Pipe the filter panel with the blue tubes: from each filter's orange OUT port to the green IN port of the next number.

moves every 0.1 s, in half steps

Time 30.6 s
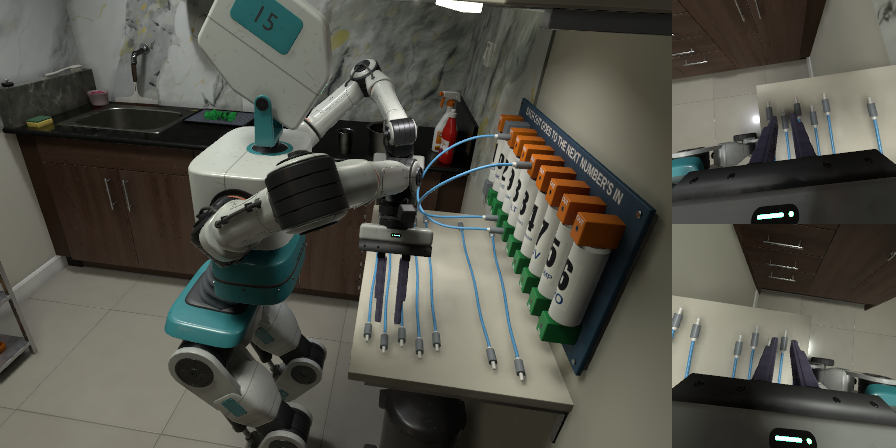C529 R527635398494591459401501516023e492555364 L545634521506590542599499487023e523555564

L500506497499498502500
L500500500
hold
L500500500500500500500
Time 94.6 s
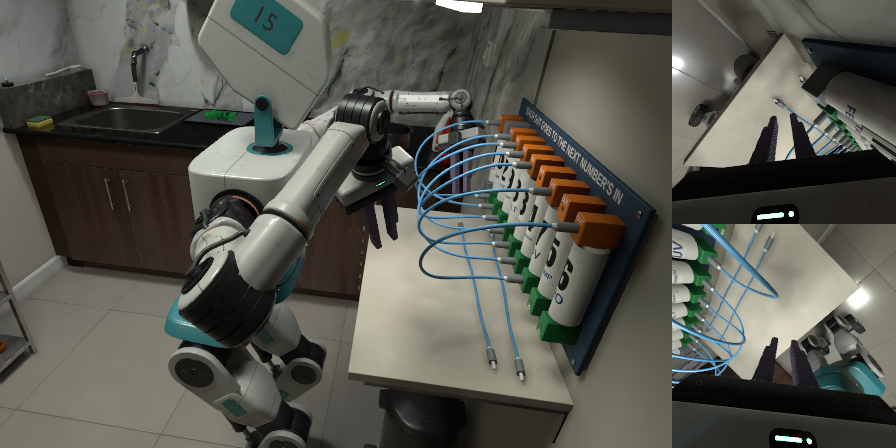C529 R524604415523591534412534467023e471577342 L592625525500583444569460440023e521578585

R500582412529530518500 L489516498489478533500
R527578417531528516500 L493514496488478535500
R552570423532524515500 L494514495485478535500
R577560434531520516500 L497514497484478534500
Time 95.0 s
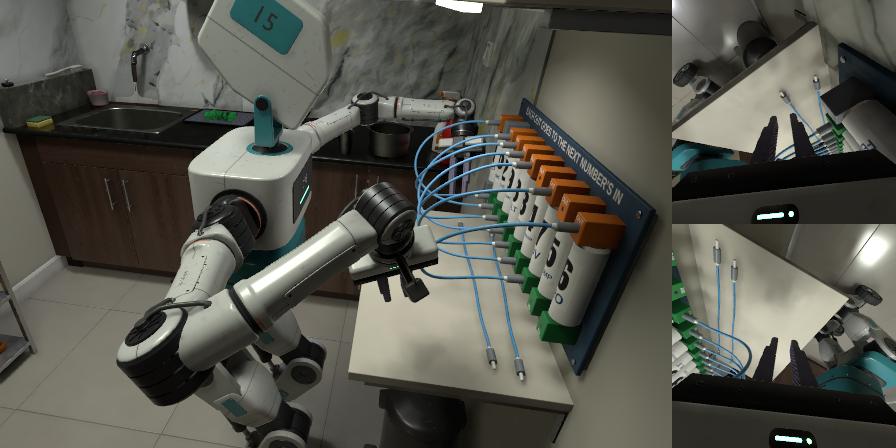C529 R531620397520583552404527493023e455593336 L590628524489575435587475457023e524581583

R594552444528518519500 L501514498484478531500
R606544455528516519500 L505514497483478528500
R614536464528514519500e595490517 L507516495482480527500
R617532473527512518500e612490527 L507516492483482525500
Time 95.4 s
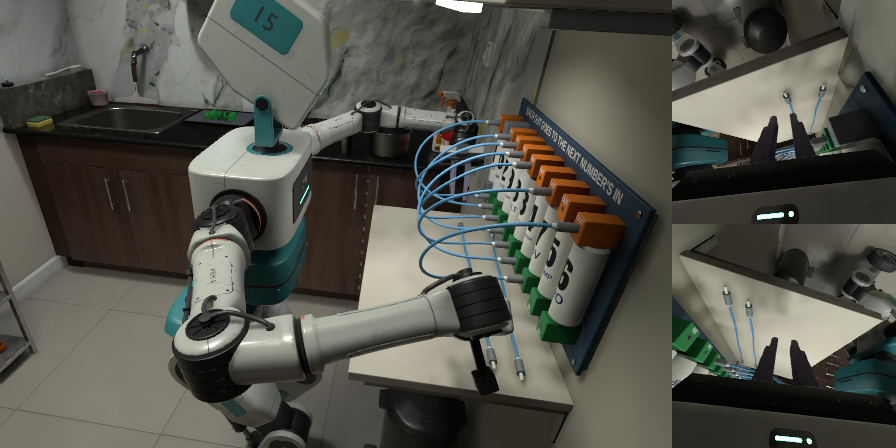C529 R554629388514573567401511508023e468593338 L591631523486563424596491474023e526587583

R617530483522510517500 L511520488484482521500
R603532495519508514500 L513524479487486515500
R584530507513506509500 L514526475489490512500e512514486
R550518510507504504500 L510518482e512508486
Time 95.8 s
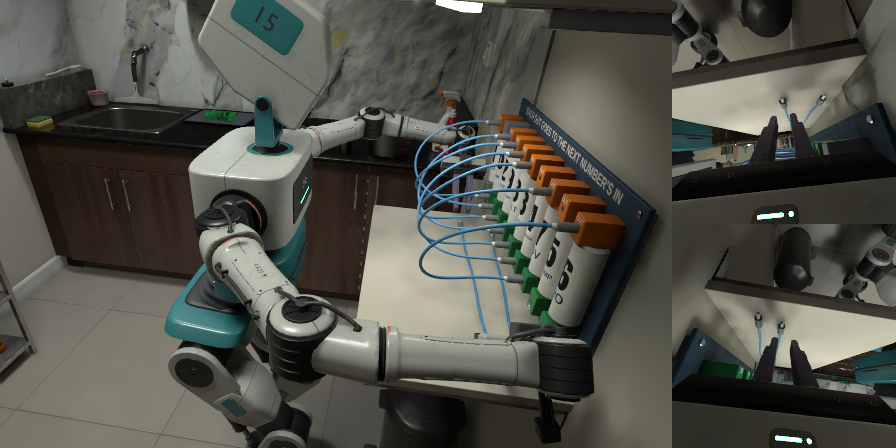C529 R574637387510565576401500514023e491595347 L594636519486554417599500483023e528591581

R519504506 L504506495499498502500e503504497
hold
hold
hold
R502498501
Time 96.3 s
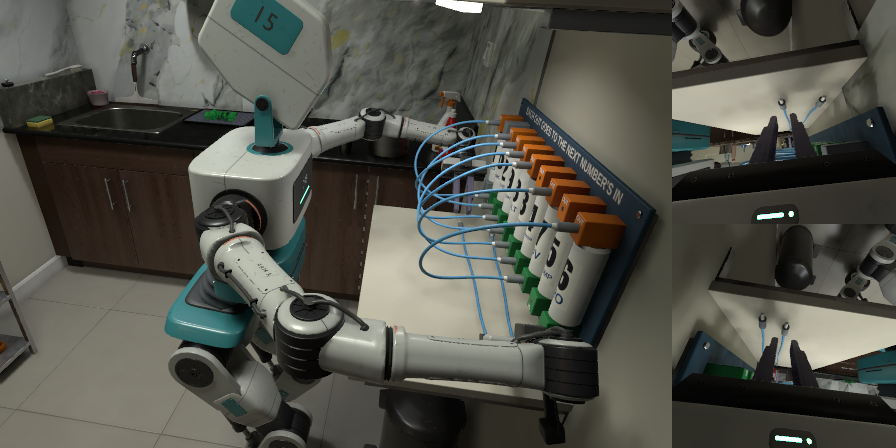C529 R575637387511564576401500514023e494596349 L594636519486554417599500484023e529592580

hold
hold
L501498498
hold
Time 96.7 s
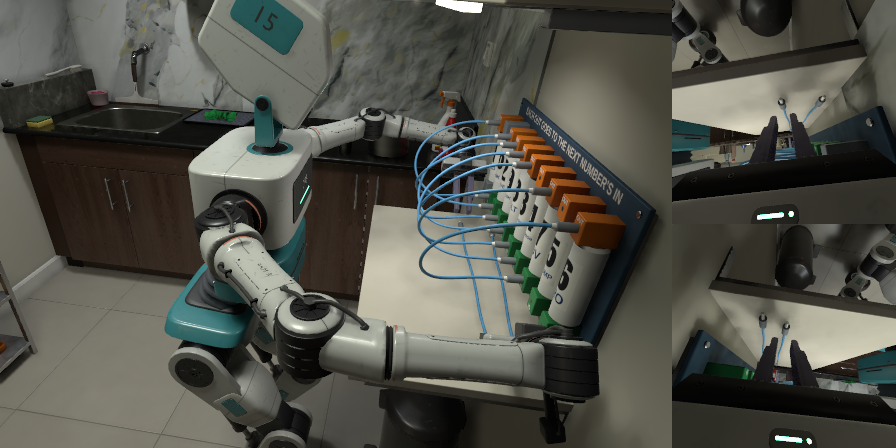C529 R575636387511564576401500514023e494596349 L594636519486554417599500484023e529592580

L500500500
hold
R502506504 L498508496
R502520513 L498520485
R501530520 L497528476
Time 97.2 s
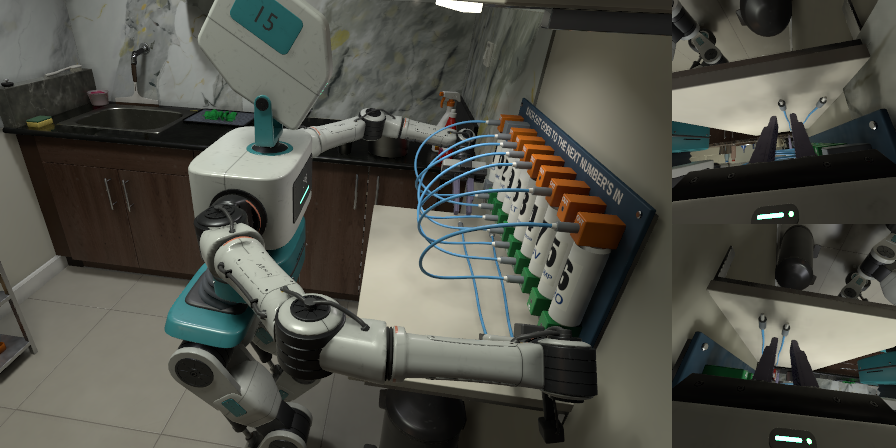C529 R575638388511564576401500514023e494596349 L594638517487554417599500484023e529593580

R503528518 L497528476
R504524517 L496524480
R502520515 L497522482
R501516511 L496516486
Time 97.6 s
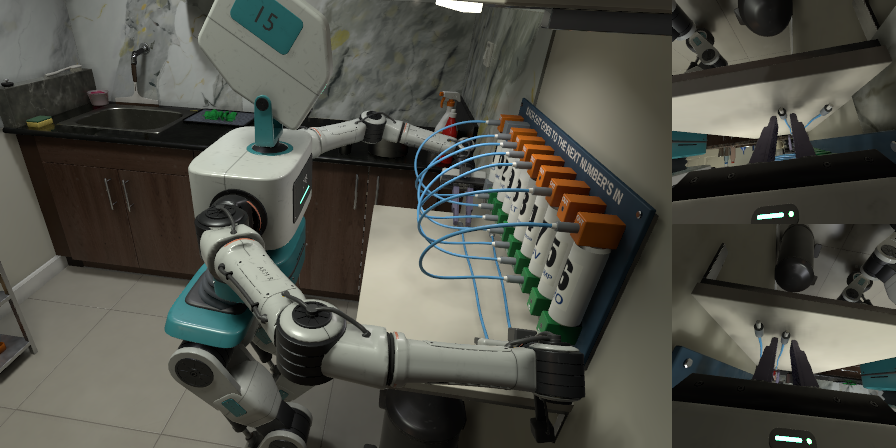C529 R576644392511564576401500514023e494599349 L593644512486554417599500484023e529595580

R500508506 L498508493
hold
hold
R469500505500500500493 L469500505500500500493
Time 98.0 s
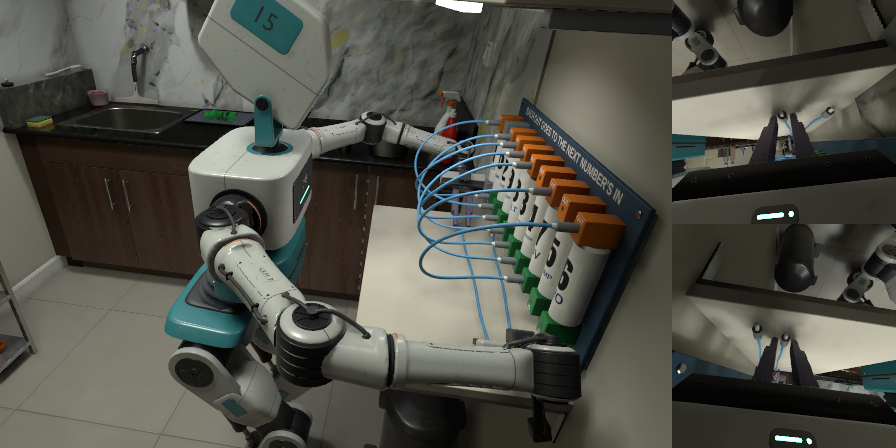C529 R576645393511564576401500514023e494599349 L593645512486554417599500484023e529595580

R435500510 L435500510
R407498512 L409496516500498500500e427488574
R397498514 L398498516e413492575
R390500516 L389500517e408500568
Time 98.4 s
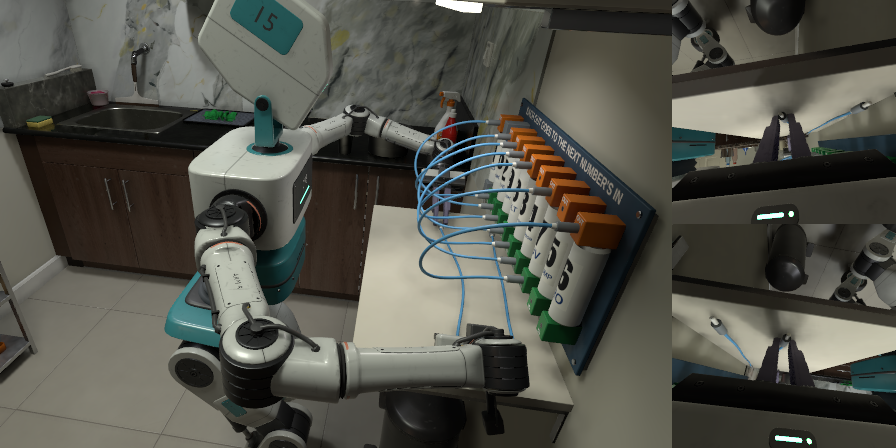C529 R561645395511564576401500514016e475599340 L578645514488555417599500485016e514593595

R389500517497500503500 L388500516503500500500
R399502515480498504500 L399500515523500499500
R412502513461498508500 L412504513544502496500
R425504509445498511500 L427506510559502493500
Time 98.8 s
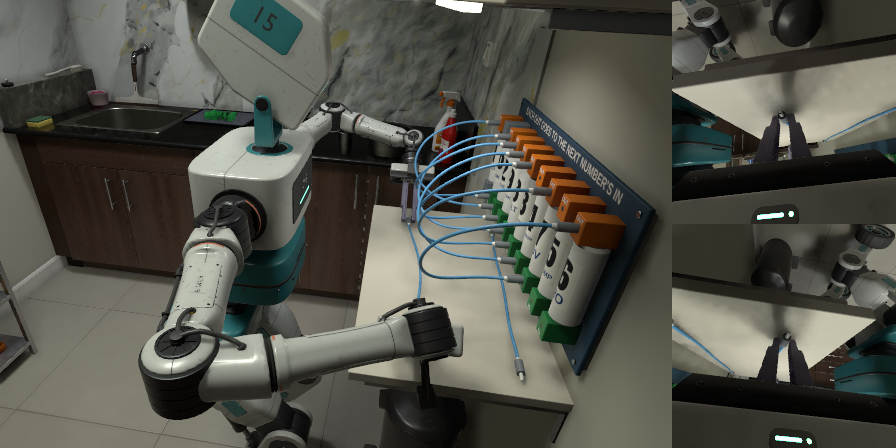C529 R536645399510575565401500515016e457599336 L553645517490568427599500486016e496594605

R437508505437498511500 L438506512569502491500
R446508503435498510500e540472506 L448506513572502491500
R455508500437500511500e566462513 L457508513572500491500
R467506501436500513500e595454522 L469508510572500488500e574412437
